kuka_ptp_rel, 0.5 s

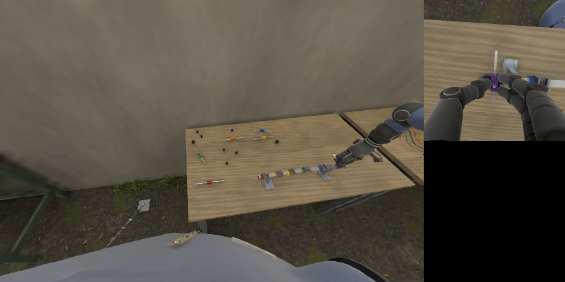R joints 101 72 -122 92 -68 2 3, 669 -676 122, 1 0 -100, -29 96 0, 12, tips 0 -17 176, 15 17 178, -15 17 178. Torso joints 856. Base. Camera 132 2 827, 63 10 -77, 16 -99 -1

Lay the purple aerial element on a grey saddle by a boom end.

PTP_REL {A1 0.07, A2 -0.01, A3 0.04, A4 -0.02, A5 -0.10, A6 0.03, A7 -0.01}
GRIP(20.6)
SET_thumb({thumb_x 0.0, thumb_y -9.9, thumb_z 2.1})
SET_index({index_x 0.0, index_y 8.6, index_z 1.4})
SET_middle({middle_x 0.0, middle_y 8.1, middle_z 1.5})
